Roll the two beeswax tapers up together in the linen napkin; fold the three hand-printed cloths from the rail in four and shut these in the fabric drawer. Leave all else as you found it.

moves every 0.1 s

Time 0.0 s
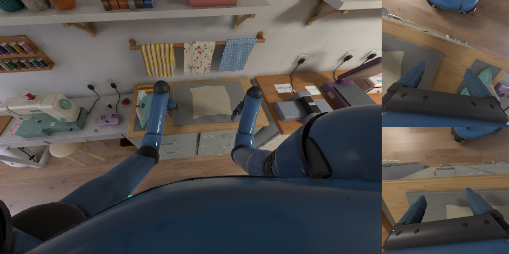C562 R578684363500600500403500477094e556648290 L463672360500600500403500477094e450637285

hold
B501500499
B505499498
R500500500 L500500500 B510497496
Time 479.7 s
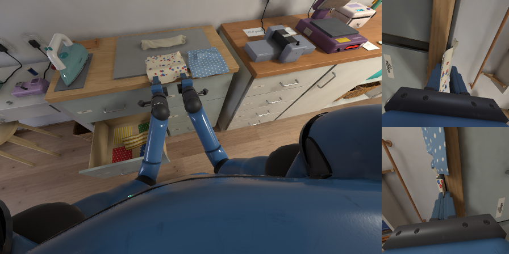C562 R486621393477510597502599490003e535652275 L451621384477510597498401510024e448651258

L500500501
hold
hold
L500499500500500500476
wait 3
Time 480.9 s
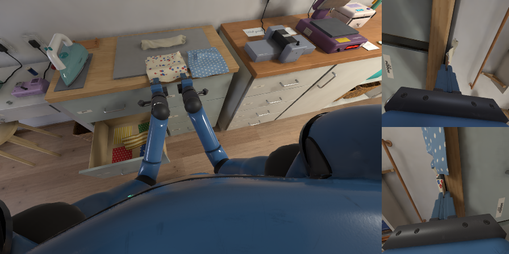C562 R486621393477510597502599490003e535652275 L451621384477510597498401510003e448651258

R500484499 L500486499500498500500
R501478498500499499500 L500479498
R501474497 L500474498
R501470497 L500470497
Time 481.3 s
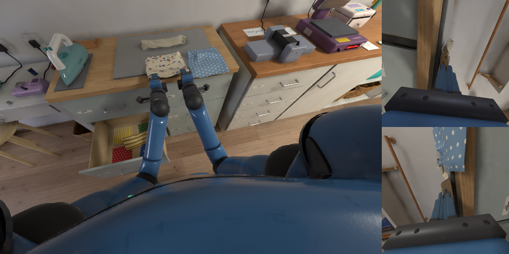C562 R486612392475510596503599490003e534651279 L451612383475511596497401510003e449650262

R501468496 L501468496
R501467495500501500500 L501468495
R500467494 L500467495500501500500
R500467492499501500500 L499467494
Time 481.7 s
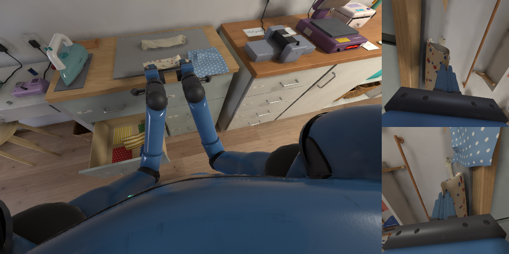C562 R486598390476510597503599490003e529649285 L451598381476511596497401510003e451647268

R500468491 L499468492499501500500
R500470490499501500500 L500469490
R499471488 L499471488498500499500
R499473482498500499500 L499473483498500499500
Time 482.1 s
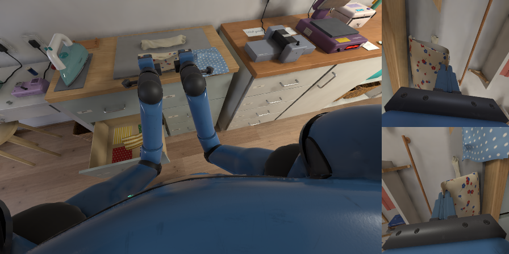C562 R486586386477512597503599489003e523644292 L451586378477512597497401512003e453643276

R498476477497500499500 L498475478497500499500
R497483475496500499500 L497483475496500499500
R495493475495500499500 L496493475495500499500
R492507475494500499500 L493507475494500499500
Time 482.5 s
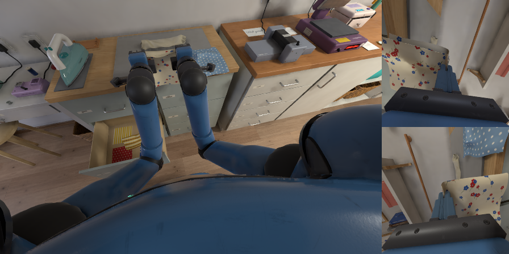C562 R485577375477518596504598483003e517641295 L450577366477518596496402518003e455640280

R490519476494500498500 L490519475494500499500
R490525478493500498500 L489526478493500498500
R491528482493500498500 L490528482493500498500
R492530486493500498500 L492530486493500498500
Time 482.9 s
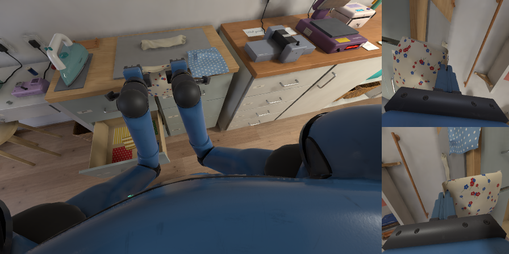C562 R481587365478528594507596473003e516644287 L445588357478528593493404527003e451645272

R493530488492500499500 L494530488493500498500
R494528491493500499500 L495528491493499499500
R496526494494500498500 L495525493494499499500
R497521496495500498500 L497520496495500499500
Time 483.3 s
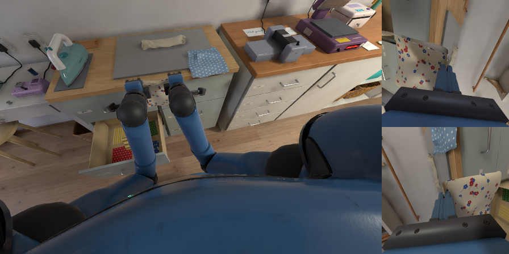C562 R478600361479538590509593464003e520647281 L443600352478538590491407537003e448649263

R498514498497500499500 L498514498496500499500
R500507499498500500500 L499508499
L500502500
hold
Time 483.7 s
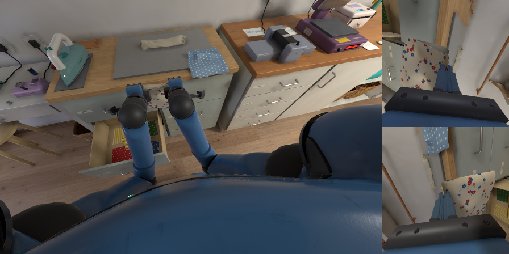C562 R478604360479541589510591460003e521648280 L442604352479541589490409540003e447650261

hold
hold
hold
hold
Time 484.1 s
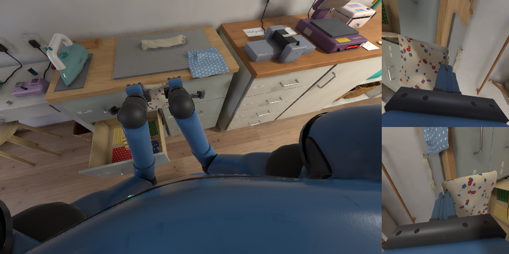C562 R478604360479541589510591460003e521648280 L442604352479541589490409540003e447650261

B500502500
B500508500
B500518500
B500529500
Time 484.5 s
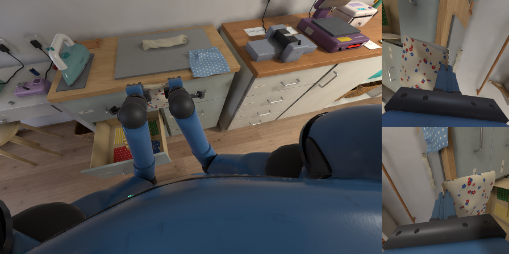C562 R477604360479541589509591460003e519648279 L442604352478541589491409540003e445650261

B500538500
B499546500
B499552500
B500556501
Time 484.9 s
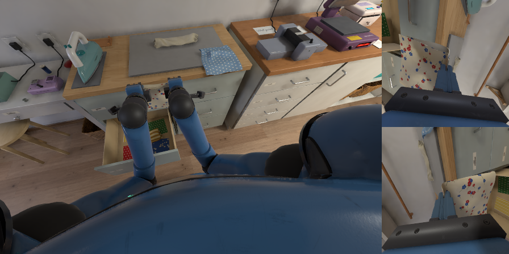C562 R478604360479541589510591460003e518648279 L442604352479541589490409540003e444650260

B500558501
B499559500
B499559500
B500556500
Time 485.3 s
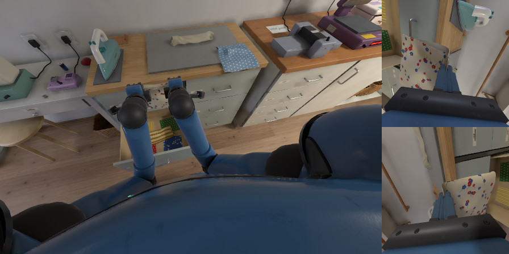C562 R478604360479541589510591460003e521648280 L442604352479541589490409540003e448650261

B500552500
B500546501
B500539501
B500530500
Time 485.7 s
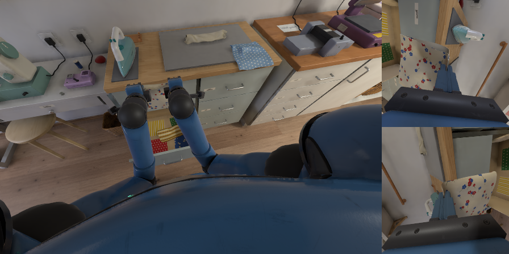C562 R478604360479541589510591460003e522648280 L443604352479541589490409540003e448650261

B499520500
B499510500
hold
hold
